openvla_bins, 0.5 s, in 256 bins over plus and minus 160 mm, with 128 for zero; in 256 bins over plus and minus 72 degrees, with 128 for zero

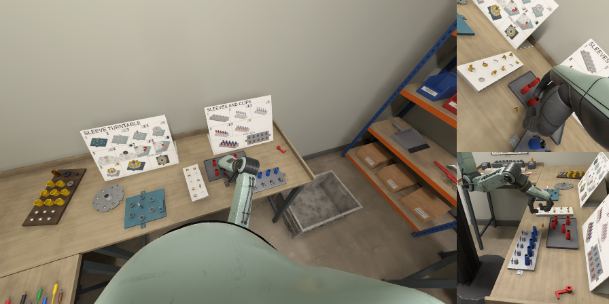R -10 122 909, 0 60 80, -59 -65 48, 13, tips 22 33 129, 23 79 130, 8 53 89, -13 48 80. Base. Head -17 52. Camera 884, 0 -62 -79

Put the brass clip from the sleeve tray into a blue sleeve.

128 130 130 126 131 132 31 128 127 130 128 130 131 128 128 131 128 128 128 128 128 128 128 128
